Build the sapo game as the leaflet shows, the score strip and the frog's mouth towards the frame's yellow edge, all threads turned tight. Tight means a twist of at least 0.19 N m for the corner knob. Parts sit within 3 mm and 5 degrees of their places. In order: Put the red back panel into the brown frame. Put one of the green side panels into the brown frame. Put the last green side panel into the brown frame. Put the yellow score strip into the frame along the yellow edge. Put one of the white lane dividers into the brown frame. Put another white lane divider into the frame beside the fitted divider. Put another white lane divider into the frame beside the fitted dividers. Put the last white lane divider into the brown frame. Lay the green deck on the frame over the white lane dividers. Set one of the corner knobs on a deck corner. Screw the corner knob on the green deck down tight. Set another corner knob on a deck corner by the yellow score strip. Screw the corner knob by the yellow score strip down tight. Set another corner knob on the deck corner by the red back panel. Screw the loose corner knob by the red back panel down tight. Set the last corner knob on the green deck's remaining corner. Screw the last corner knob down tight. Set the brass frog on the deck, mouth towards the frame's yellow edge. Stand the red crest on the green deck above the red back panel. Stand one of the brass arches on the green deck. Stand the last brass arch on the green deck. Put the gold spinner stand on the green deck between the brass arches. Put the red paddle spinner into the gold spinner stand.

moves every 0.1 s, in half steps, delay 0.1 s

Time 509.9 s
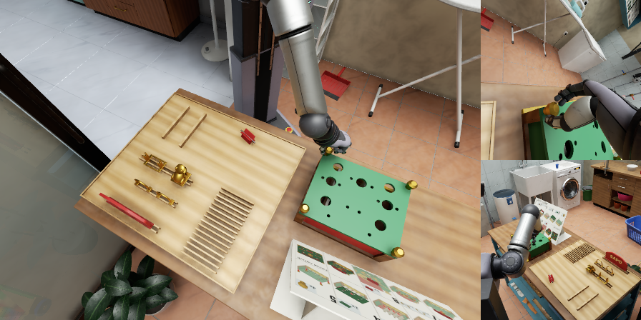C561 R562655345501600499595500531029t513518605i520560605m506560605r491534555e516557383

R497498507501358503500t500501500
R498498506502358501500t500499500
R499498504502358501500
R499498504502382501500
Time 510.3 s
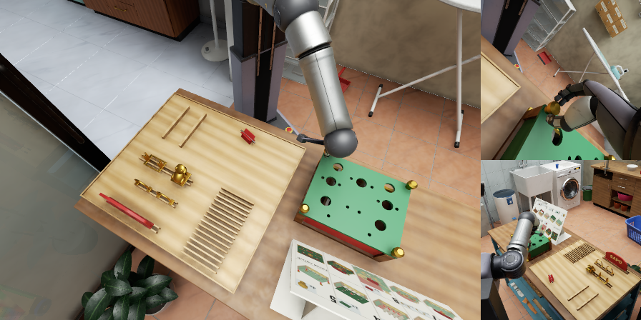C561 R561655345501600499547501588028t513519604i520560605m506560605r491534555e525570381

R500496504502422501500
hold
hold
hold
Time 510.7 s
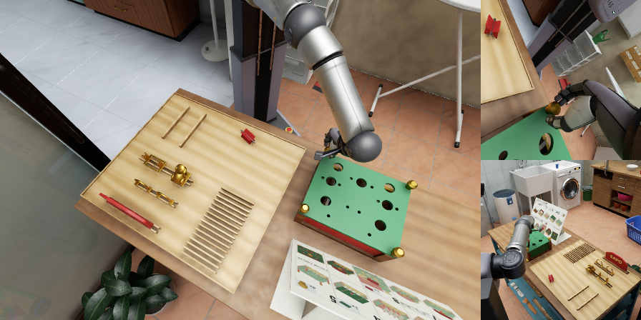C561 R561655345500600500506500600029t512519604i520560605m506560605r491534555e532581382

hold
hold
R501498503500504500500t500504500i500496500m500495500
R501498503498508499500
R501498503498514499500t500504500i500496500m500495500
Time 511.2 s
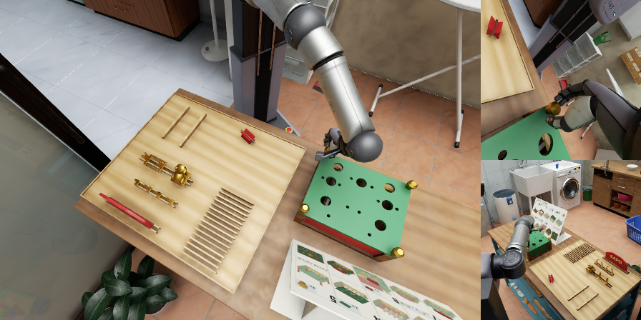C561 R561655345500600500505500600027t513520604i520559605m506559605r491534555e533582382

R501498503500524500500t500499500i500496500m500495500
R501498503499546502500i500498500m500499500
R500498500499568502500t501504499i500499500m499498499
R500498500500598500500t501509498i500498499m499497498r500500498e453432495
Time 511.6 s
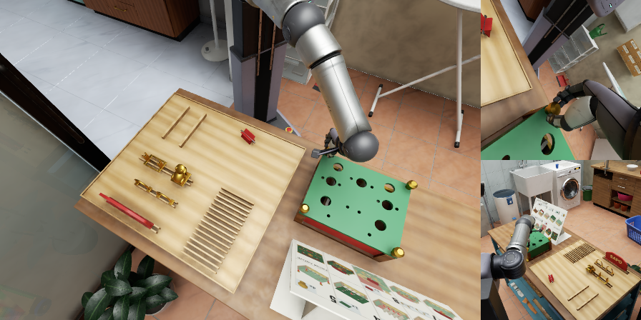C561 R561655346500600500517500599022t512520604i520555605m506554606r491534555e531579381

R500498500500622500500t501512498i499496499m500495498
R499496502500638500500t501510498i499495498m500495498r500500498
R499496502500646500500t501510498i499494498m500494498r500500498e437404512
R499496502502648501500r500500498
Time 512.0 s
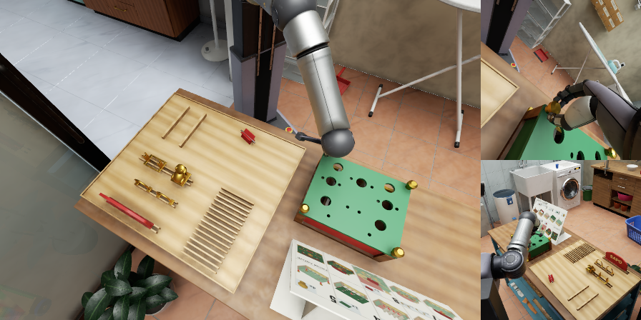C561 R561655345500600499568501573019t512523604i520555605m505554605r491534553e523568381

R499496502502648501500r500500498
R499498502502648501500i499495499m500496499r500500498
R499498504500648500500
R497500507501640503500t503512497m500498499r500501498
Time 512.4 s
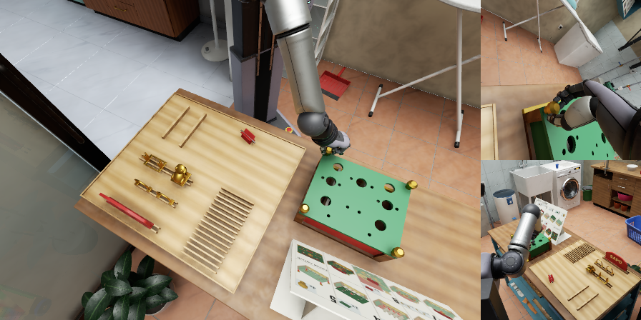C561 R561655345500600500600500503018t511522604i520554605m505551604r491534551e513555383

R497500507503632503500e372546487
R497498507503630503500e403562484
R499496504501636503500r500501498e455558483
R500496504497642501500
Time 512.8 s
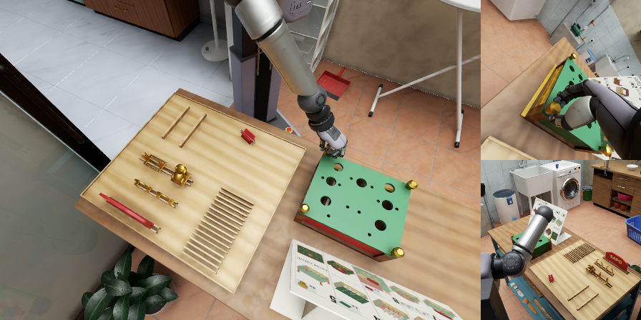C561 R560655345499600501575501434018t510523604i520555605m505553605r491535549e496558382

R501496503496646500500
R501496503496648500500
R501498503497648501500t505509498m500496499
R503498503497648503500
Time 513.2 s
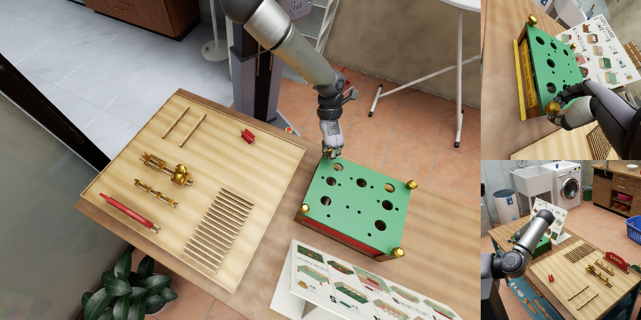C561 R560655345500600501508501400018t511524604i520555605m505553605r491536547e500563379

R503498503499648504500
R504498501499648504500t503511497m500498499
R506498502499648502500
R506498502499648502500
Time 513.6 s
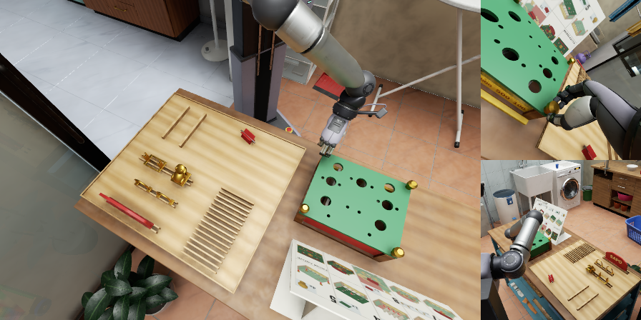C561 R560655346500600501434501425018t513522605i520554605m505551605r491536547e515568379

R504498501499648502500
R504498500499648502500
R504498500499648502500
R503498499500622500500
